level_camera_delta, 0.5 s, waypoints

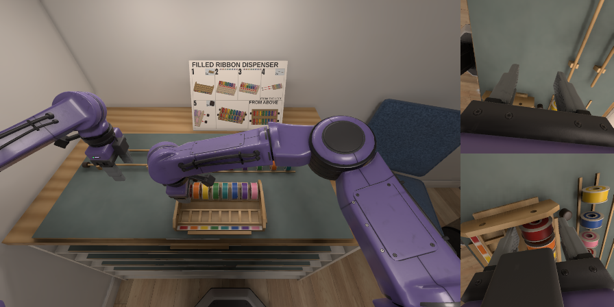R -140 522 311, 0 97 26, 0 -26 97, 66. L -322 449 338, 1 100 0, 0 0 100, 57. Base. Camera 594, 0 75 66, 100 0 0

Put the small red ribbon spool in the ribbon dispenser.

R580456567483500500491 L500500500 B500500500
